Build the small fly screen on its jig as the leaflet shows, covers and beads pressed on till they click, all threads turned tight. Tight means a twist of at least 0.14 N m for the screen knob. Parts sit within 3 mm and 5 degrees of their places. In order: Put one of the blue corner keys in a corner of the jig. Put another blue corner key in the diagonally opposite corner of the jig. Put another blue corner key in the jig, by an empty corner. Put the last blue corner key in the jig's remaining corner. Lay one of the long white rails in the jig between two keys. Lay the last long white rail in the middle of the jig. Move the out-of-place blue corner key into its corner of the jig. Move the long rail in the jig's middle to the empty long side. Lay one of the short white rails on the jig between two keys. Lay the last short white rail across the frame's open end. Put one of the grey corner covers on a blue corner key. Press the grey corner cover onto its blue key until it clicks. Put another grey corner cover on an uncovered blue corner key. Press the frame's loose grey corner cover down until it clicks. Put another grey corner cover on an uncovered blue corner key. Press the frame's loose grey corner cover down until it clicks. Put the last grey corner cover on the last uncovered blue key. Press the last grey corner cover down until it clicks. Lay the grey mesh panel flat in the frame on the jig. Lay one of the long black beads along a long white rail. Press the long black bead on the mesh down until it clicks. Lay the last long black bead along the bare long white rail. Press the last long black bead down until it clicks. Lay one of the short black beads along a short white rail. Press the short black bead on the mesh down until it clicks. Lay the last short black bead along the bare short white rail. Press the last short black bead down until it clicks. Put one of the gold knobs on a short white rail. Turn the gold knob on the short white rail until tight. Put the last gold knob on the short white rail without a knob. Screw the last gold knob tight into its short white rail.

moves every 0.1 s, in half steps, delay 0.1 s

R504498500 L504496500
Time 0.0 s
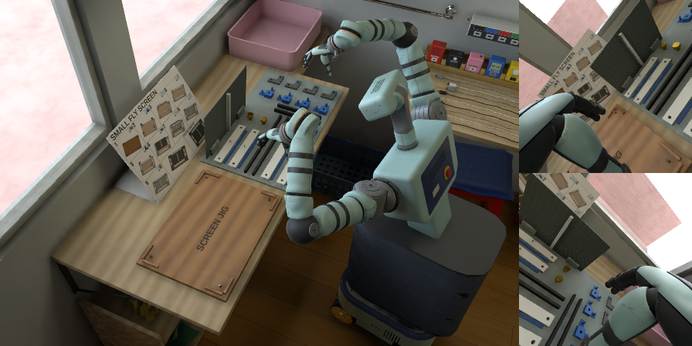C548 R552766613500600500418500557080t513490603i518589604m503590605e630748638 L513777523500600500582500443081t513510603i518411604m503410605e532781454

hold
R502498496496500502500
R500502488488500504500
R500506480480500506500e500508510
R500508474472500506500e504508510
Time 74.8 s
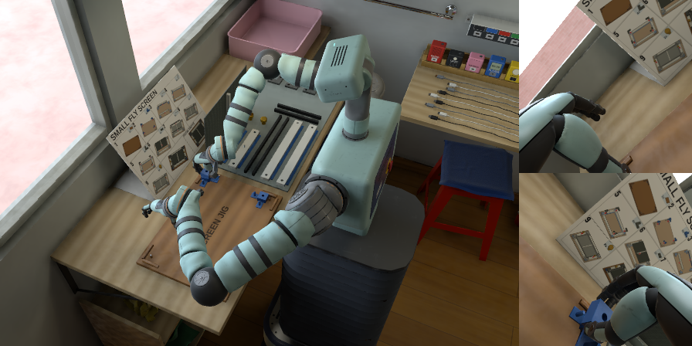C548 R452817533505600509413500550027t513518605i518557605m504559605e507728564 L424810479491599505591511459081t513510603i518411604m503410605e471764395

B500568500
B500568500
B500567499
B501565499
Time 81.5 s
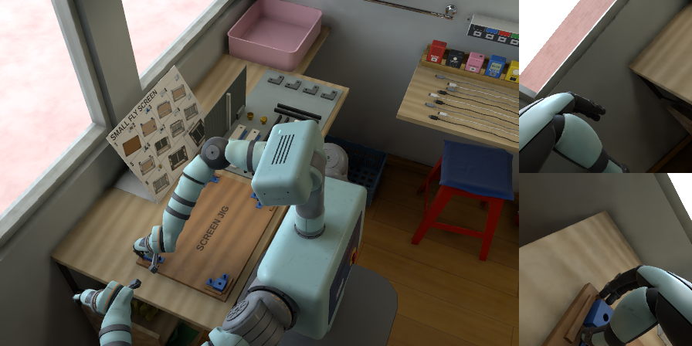C548 R414835464506599511411500546042t513512605i518567605m504567605e473744490 L391811408491599505591511459081t513510603i518411604m503410605e438764324

R502480500
R502468502
R508462506
R530464526
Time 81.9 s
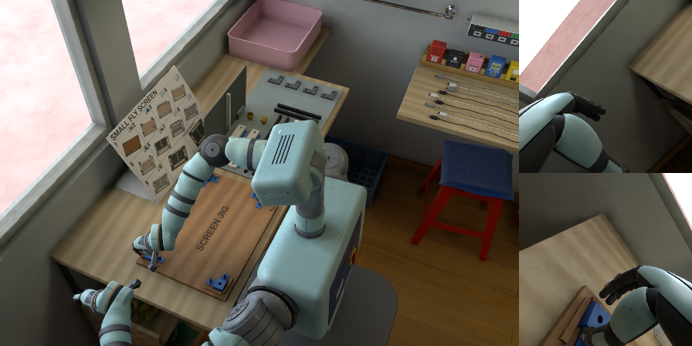C548 R413831464506599511411500546042t513512605i518567605m504567605e473742491 L391811408491599505591511459081t513510603i518411604m503410605e438764324

R544472540m499500500
R532484528e524518560
Re528572560
R502498504500500500500e532596550
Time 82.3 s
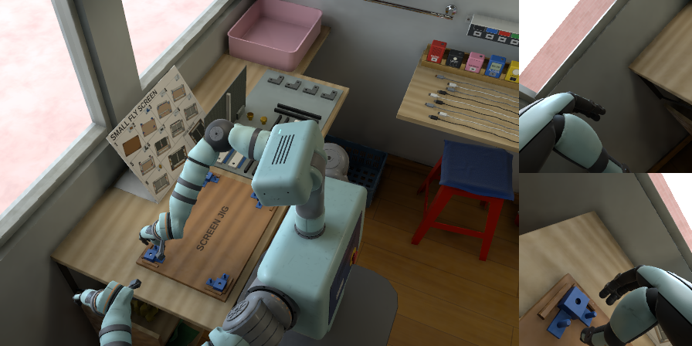C548 R420826469506599511411500546042t513512605i518567605m503567605e477738501 L391811408491599505591511459081t513510603i518411604m503410605e438764324

Re536604536
R502498500e540608520
Re542610506
Re544608492
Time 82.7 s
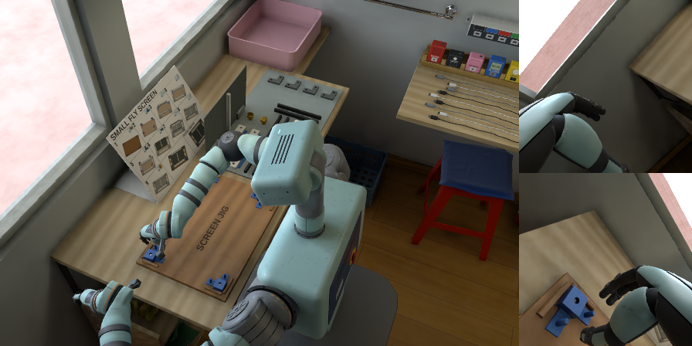C548 R419826469506599511411501546042t513512605i518567605m503567605e484759509 L391811408491599505591510459081t513510603i518411604m503410605e438764324

Re546606478
R502500502e546600462
Re544594450
Re542586438
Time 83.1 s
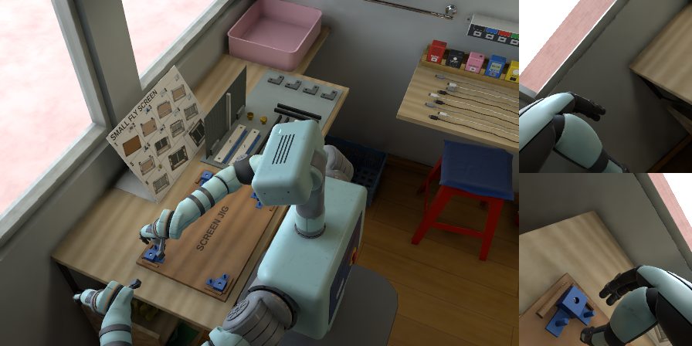C548 R419825469506599510411501546042t513512605i518567605m503567605e494782505 L391811408491599505591511459081t513510603i518411604m503410605e438764324

Re540576428
R522500520t500498500i500502500m500502500e544556462
R556498552500498502500e562540518
R576498572498498502500e580536546
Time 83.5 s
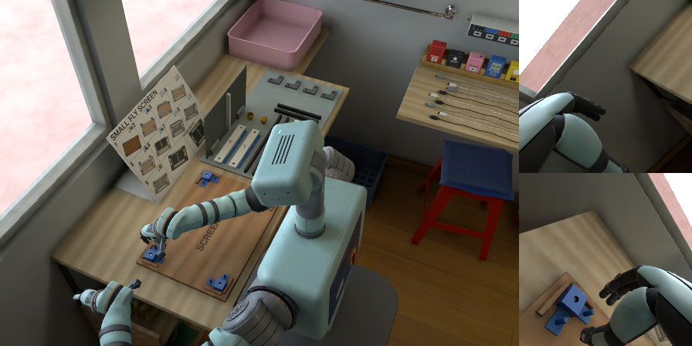C548 R421826471506599510411501546043t513511605i518567605m503567605e503797493 L391811407491599505591511459081t513510603i518411604m503410605e438764324

R582498578
R582498578498498500500
R582498578
R582498576498498500500e588496560
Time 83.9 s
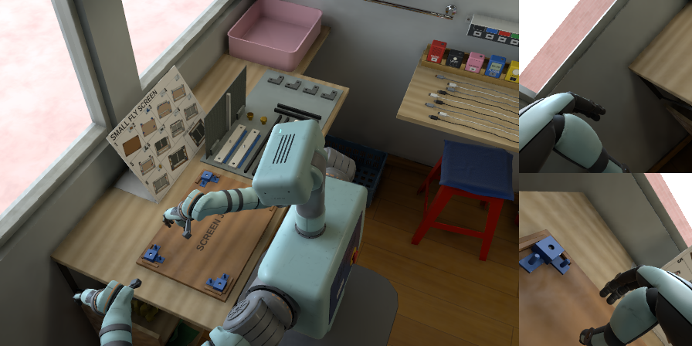C548 R438825487504600509410500544046t513510605i518569605m503569605e521804504 L391811408491599505591511459081t513510603i518411604m503410605e438764324

R582498576e590486562
R580498578498498500500
R580498578
R582498576498498500500
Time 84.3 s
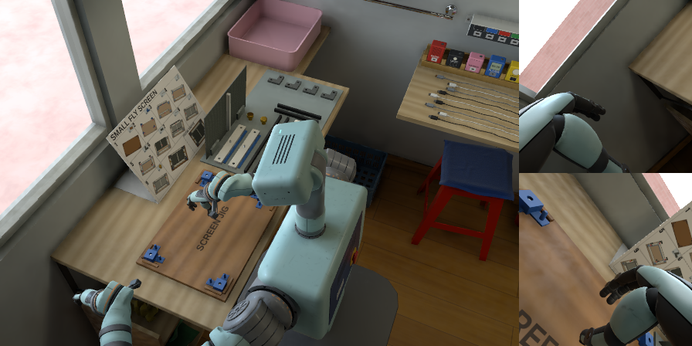C548 R455825504503600508410500543046t513510605i518569605m503569605e542801517 L391811408491599505591511459081t513510603i518411604m503410605e438764324

R582498576
R580496576498498500500
R580496576
R578496576498498500500
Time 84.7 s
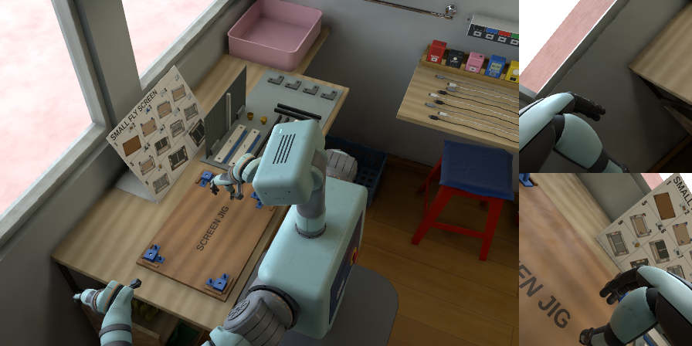C548 R473825521503600506409500541046t513510605i518569605m503569605e565791526 L391811408491599505591511459081t513510603i518411604m503410605e438764324

R578498576
R580498576498500500500
R580496576498498500500
R580496576498498500500
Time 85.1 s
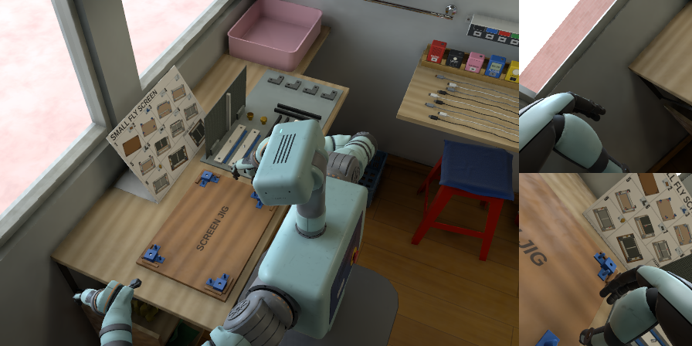C548 R490825538502600504408500540046t513510605i518569605m503569605e585776529 L391811408491599505591511459081t513510603i518411604m503410605e438764324

R580496576e556440490
R580496576500500500500e546446488
R578496574498498502500e538444490
R578496574e528450492
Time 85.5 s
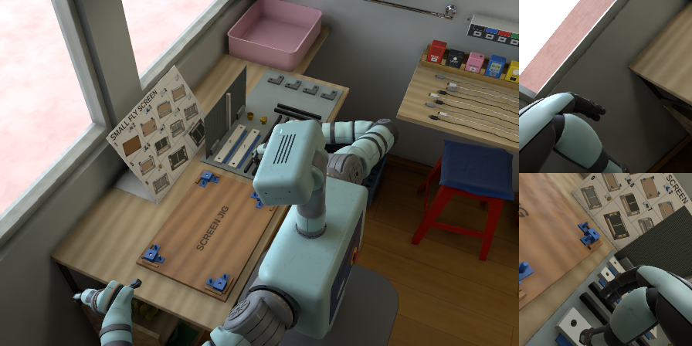C548 R508824555502600503408500539046t513510605i518569605m503569605e598762527 L391811408491599505591510459081t513510603i518411604m503410605e438764324

R580496576500498500500e520466492
R580498576500498500500e516486490
R578498574498498500500e512508488
R574500568e506526488
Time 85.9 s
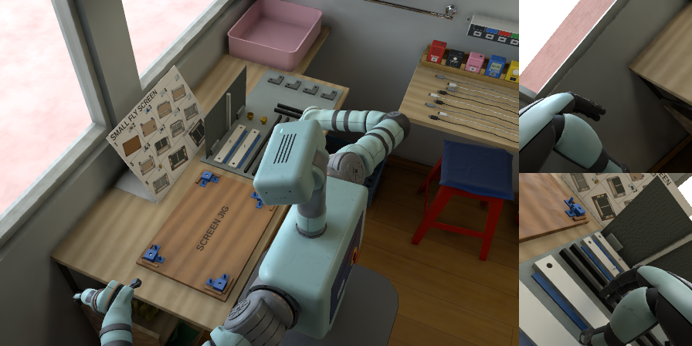C548 R525824572500600501407500537046t513510605i518569605m503569605e603754525 L391811408491599505591511459081t513510603i518411604m503410605e438764325

R564504558500498500500
R548512542
R528522524
R514520512
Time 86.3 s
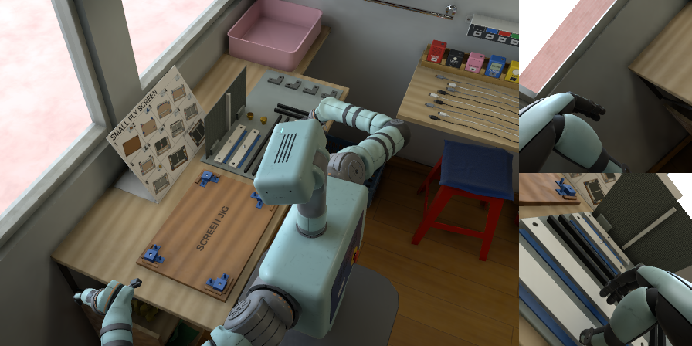C548 R539826585500600500407500536046t513510605i518569605m503569605e603760523 L391810408491599505591511459081t513510603i518411604m503410605e438764325

hold
hold
hold
R500496496500498500500
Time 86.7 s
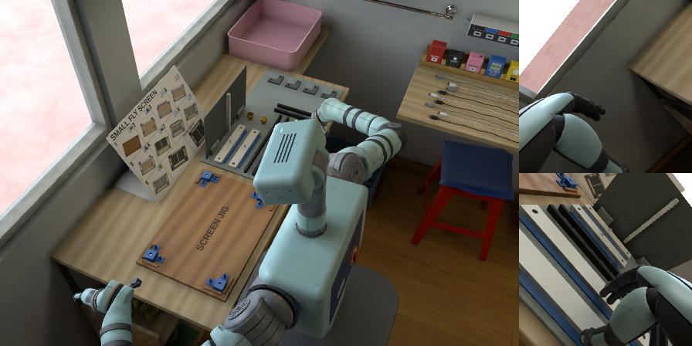C548 R541829587500600500407500536046t513510605i518569605m503569605e602763523 L391811408491599505591510459081t513510603i518411604m503410605e438764325

R500498498
hold
hold
hold
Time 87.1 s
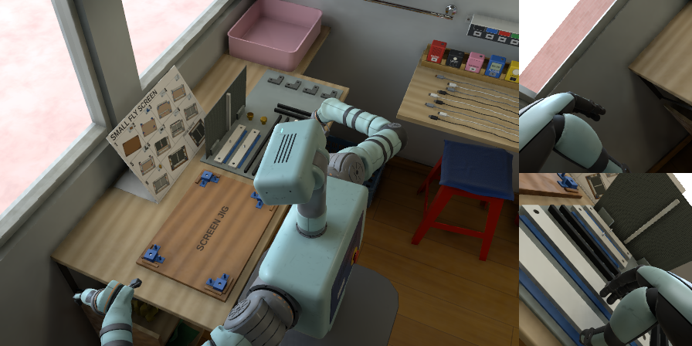C548 R540829587500600500406500535046t513510605i518569605m503569605e602763523 L391811408491599505591510459081t513510603i518411604m503410605e438764325

hold
R502494494
hold
hold
R500496498
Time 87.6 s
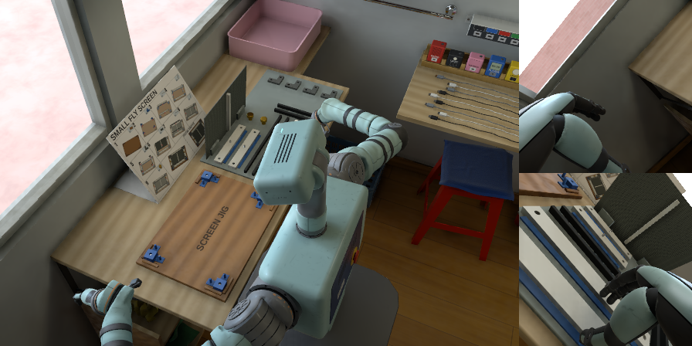C548 R540828586500600500406500535046t513510605i518569605m503569605e602763523 L391811408491599505591511459081t513510603i518411604m503410605e438764325

hold
R500498498
R498514500
R496534502
R498536500
R500528500
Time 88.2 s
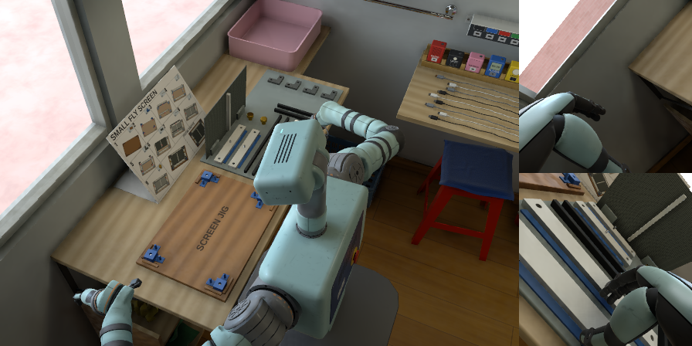C548 R540834587500600500406500535046t513510605i518569605m503569605e600766523 L391811408491599505591511459081t513510603i518411604m503410605e438764325

R502516498
hold
hold
Rt500503500i500498500m500498500
Rt500505500i500495500m500495500
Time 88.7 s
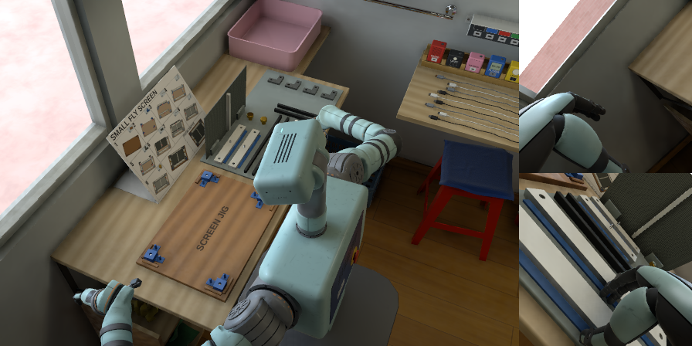C548 R540837587500600500406500535046t513510605i518569605m503569605e599769523 L391810408491599505591511459081t513510603i518411604m503410605e438764325

Rt500505500
Rt500505500i500495500m500495500
Rt500504500i500495500m500495500
Rt500504500i500495500m500495500
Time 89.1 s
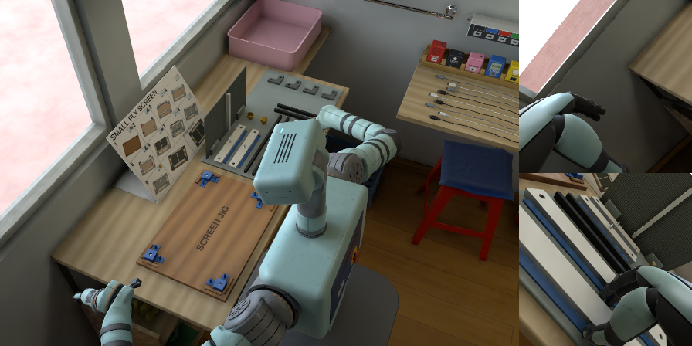C548 R540837587500600500406500535035t513515605i518563605m503563605e599769523 L391811408491599505591511459081t513510603i518411604m503410605e438764325

Rt500504500i500495500m500495500
Rt500505500i500499500m500495500
Rt500501500i500499500m501500500
Rt500507499i500495499m500499500
Rt500512497i499491498m500497499
Rt501516496i499489497m500495498
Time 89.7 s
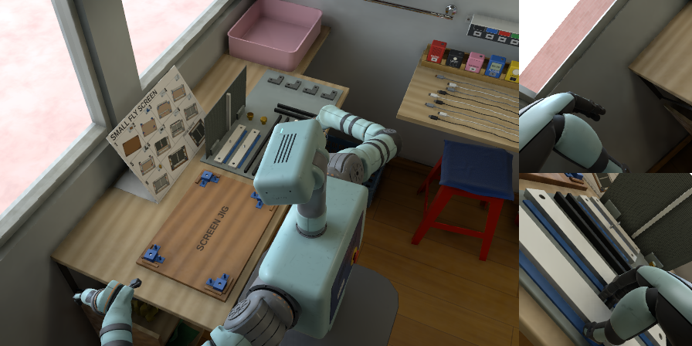C548 R540837587500600500406500535028t513518605i518559606m503559605e599769523 L391811408491599505591511459081t513510603i518411604m503410605e438764325

R500494498
R500472498t501516496i500488497m500494498
R496446496
R476432482
R454428464
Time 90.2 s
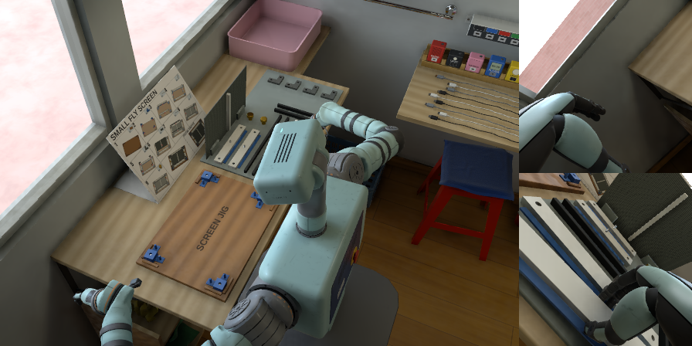C548 R539832587500600500406500535027t513519605i518559605m503558605e601765523 L391810408491599505591510459081t513510603i518411604m503410605e438764325

R432448448498500500500
R418472438
R412488436498500502500e472462530
R412492434e464470532
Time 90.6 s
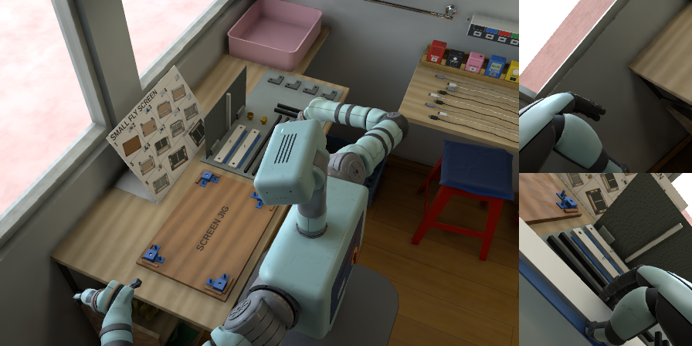C548 R525821577501600500407501536027t513519605i518558605m503558605e601754527 L391811408491599505591511459081t513510603i518411604m503410605e438764325

R412494434e460486530
R412494434498500502500e454510528
R412494436e456532522
R412494436
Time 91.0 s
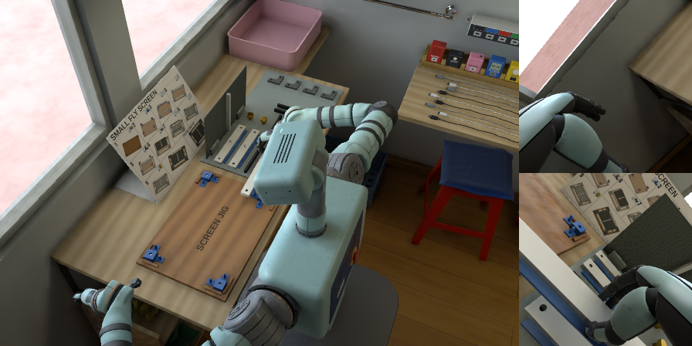C548 R506821563500600499407501536027t513519605i518558605m503558605e592751534 L391811408491599505591510459081t513510603i518411604m503410605e438764325

R412494434498500502500
R410494434
R412494436498500502500
R412494436
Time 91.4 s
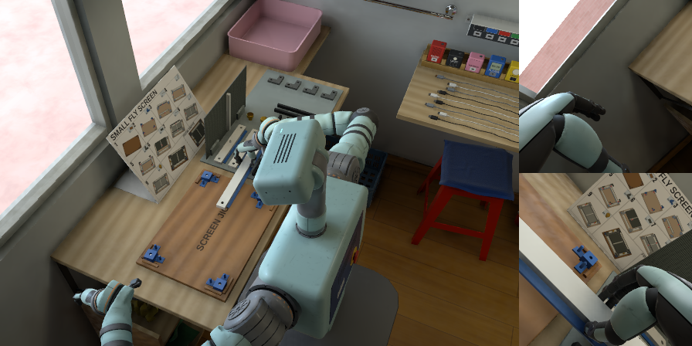C548 R486821549500600498407500536027t513519605i518558605m503558605e580762537 L391811408491599505591511459081t513510603i518411604m503410605e438764325

R412494434498500502500
R414494434
R414494436
R412494436
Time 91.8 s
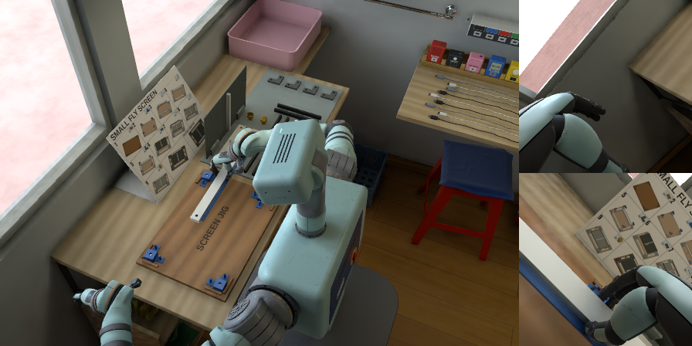C548 R466820535499600497407500536027t513519605i518558605m503558605e562775538 L391811408491599505591510459081t513510603i518411604m503410605e438764324

R414496436498500502500
R416500438
R428508446
R440516456
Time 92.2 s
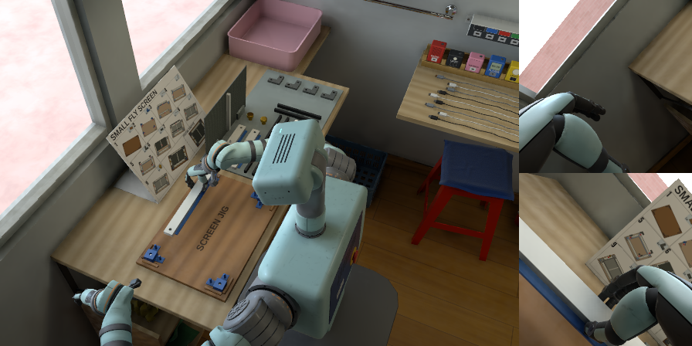C548 R446821521499600497407500536027t513519605i518558605m503558605e540784533 L391811408491599505591510459081t513510603i518411604m503410605e438764324

R464524472
R486530486
R498520496
hold
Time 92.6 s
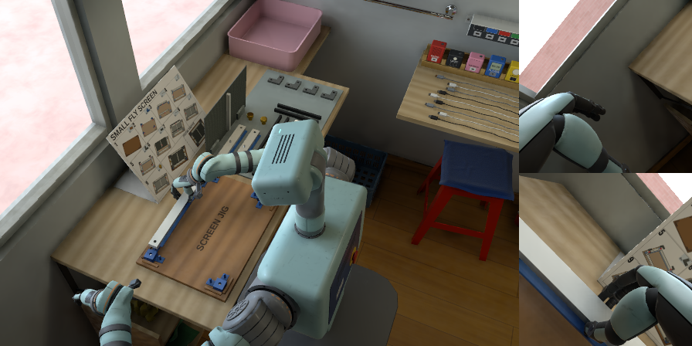C548 R437825515499600497407500536027t513519605i518558605m503558605e531788528 L391811408491599505591510459081t513510603i518411604m503410605e438764324

hold
hold
hold
hold
hold
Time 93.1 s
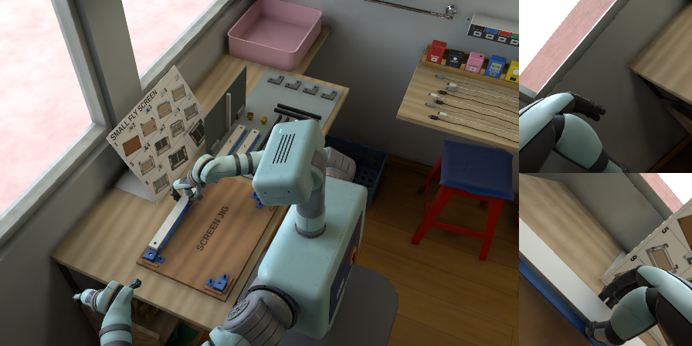C548 R437827515499600497407500536027t513519605i518558605m503558605e531789527 L391811408491599505591510459081t513510603i518411604m503410605e438764324

R504498502
hold
R502496500
Rt503516496
R502496498498500500500
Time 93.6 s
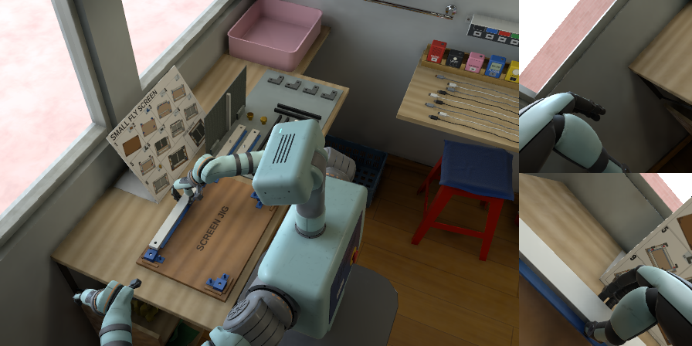C548 R437828515499600497407500536027t513519605i518558605m503558605e531789528 L391811408491599505591511459081t513510603i518411604m503410605e438764324

R502500498494500502500
R504502500492502504500
R504504500
R502506500
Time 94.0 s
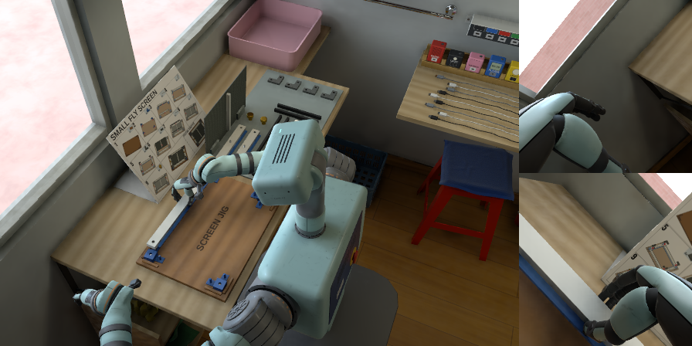C548 R437828515497600493407500537027t514519605i518558605m503558605e532789527 L391811408491599505591510459081t513510603i518411604m503410605e438764324

R502506498
R502506498
R502506500t500516496i499489497
R502510500
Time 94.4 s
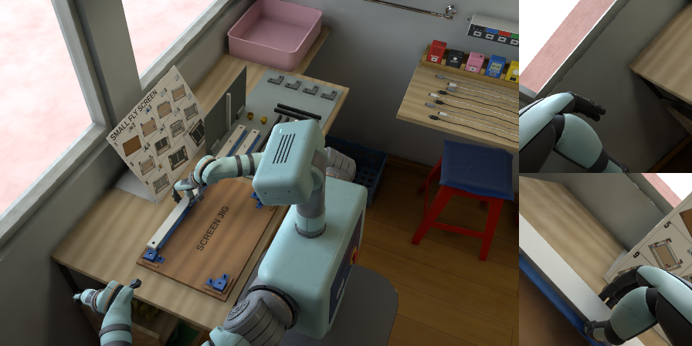C548 R437830515497600493407500537027t514518605i518558605m503557605e533790527 L391811408491599505591511459081t513510603i518411604m503410605e438764324

R502514500
R502516502
R502520502
R500520500
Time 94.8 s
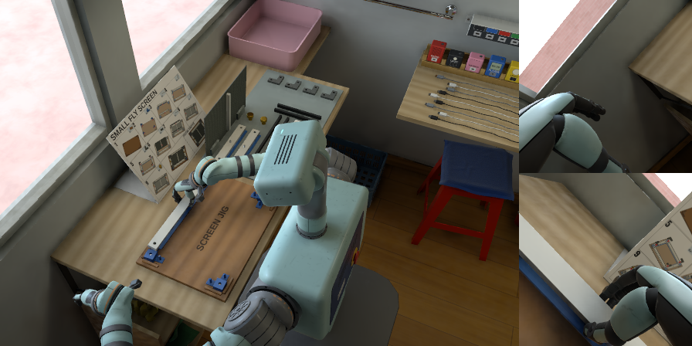C548 R437831515496600493407499537027t513517605i517557605m503557604e533790527 L391810408491599505591511459081t513510603i518411604m503410605e438764325

R500498500
hold
hold
hold
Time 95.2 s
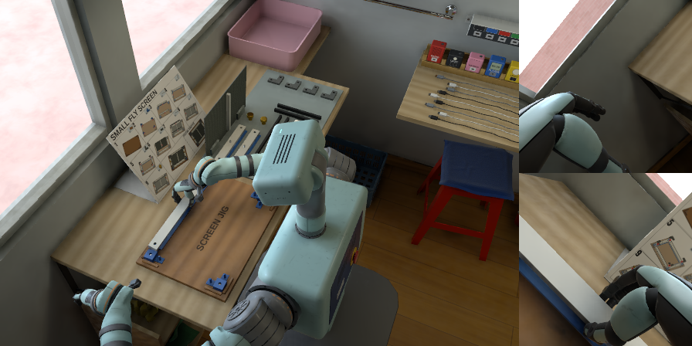C548 R437831515497600493407500537027t512517605i517557605m503557605e532790526 L391811408491599505591510459081t513510603i518411604m503410605e438764325

hold
hold
hold
hold
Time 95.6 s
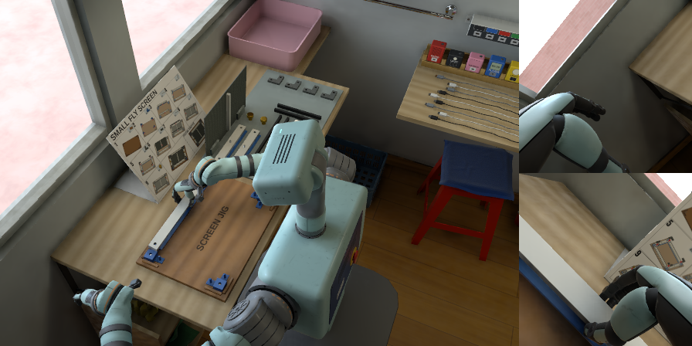C548 R437831515497600493407500537027t512517605i517558605m503557605e533790527 L391810408490599505591511459081t513510603i518411604m503410605e438764324

R502492500498500496500
R502488500496500492500
R500486500496498492500
R500486500494498492500
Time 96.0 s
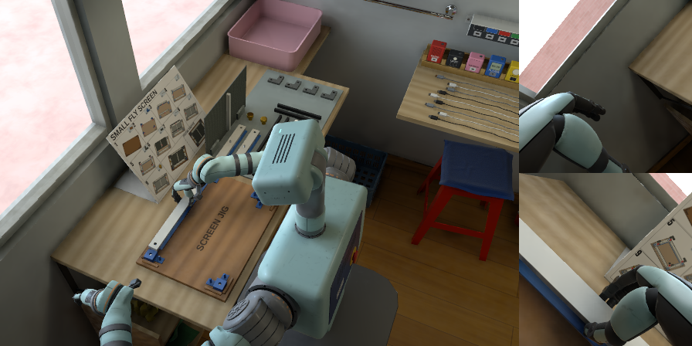C548 R437830515501600491407504537027t512517605i517558605m503557605e531789527 L391811408491599505591511459081t513510603i518411604m503410605e438764324

R500486500494500490500
R502488500496500490500
hold
R502494500
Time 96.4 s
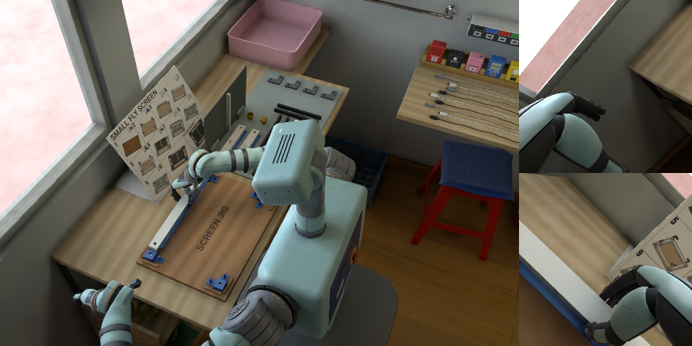C548 R437828515507599488407511536027t513518605i517558605m503557605e528787528 L391811408491599505591511459081t513510603i518411604m503410605e438764324

hold
hold
R502498500
R502500500496500500500
R502500502492500502500
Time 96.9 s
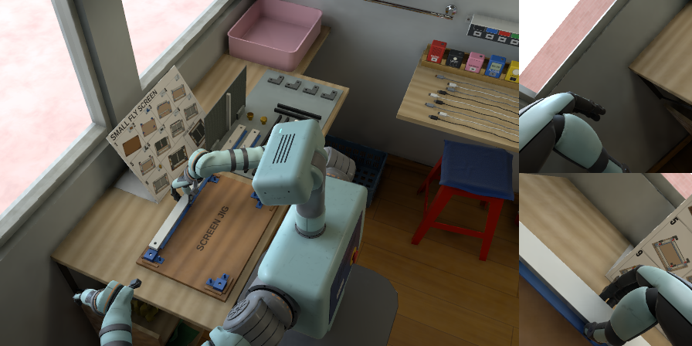C548 R437828515507599487407511536027t513518605i517558605m503557605e528787528 L391811408491599505591511459081t513510603i518411604m503410605e438764324

R500500502492500502500
R502500502494500502500
R502502500496500502500
R502506498
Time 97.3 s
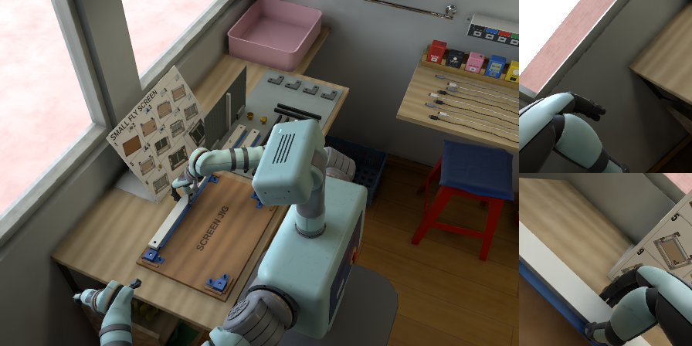C548 R437829515506598482407512535027t513518605i517558605m503557605e529787528 L391811408491599505591511459081t513510603i518411604m503410605e438764324

R502508498
R502508500
R502508500
R502506500
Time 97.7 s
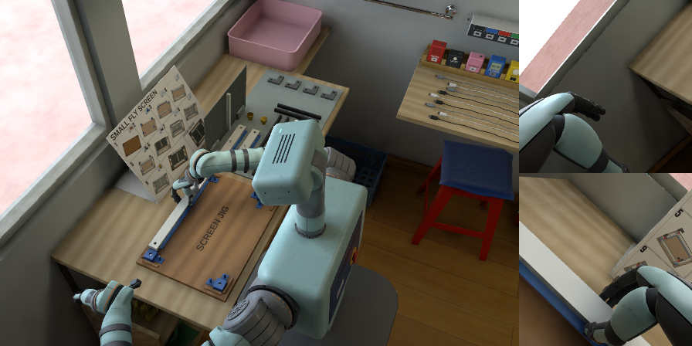C548 R437831515506598481407512535027t513518605i517558605m503557605e529788528 L391811408491599505591511459081t513510603i518411604m503410605e438764324

R502506500
R502508500
R502512500
R502516500
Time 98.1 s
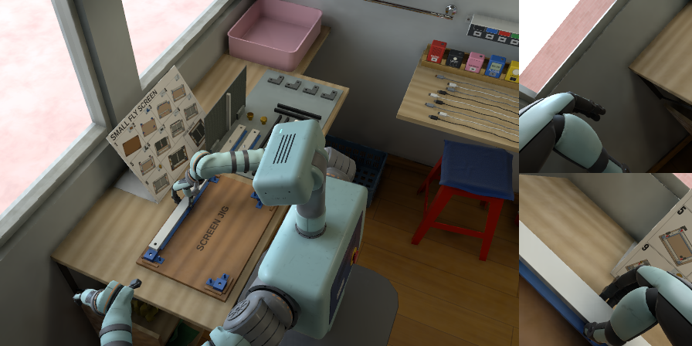C548 R437832515506598482407512535027t513517605i517557605m503557605e529788527 L391810408491599505591511459081t513510603i518411604m503410605e438764324

R500510500
R502510500
L502498500
R500498500
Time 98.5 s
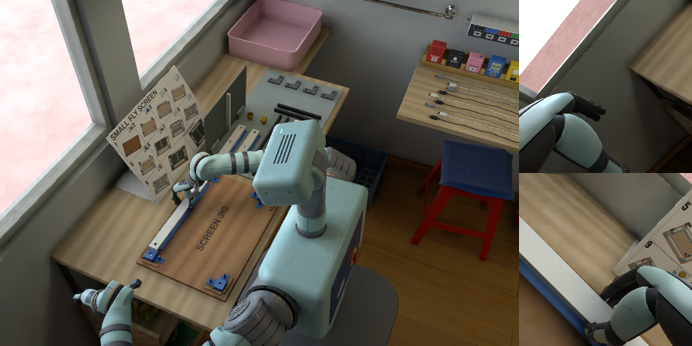C548 R437834515506598481407512535027t513517605i517557605m503557605e529789527 L391810408490599505591511459081t513510603i518411604m503410605e438764324

R502498500
hold
hold
hold
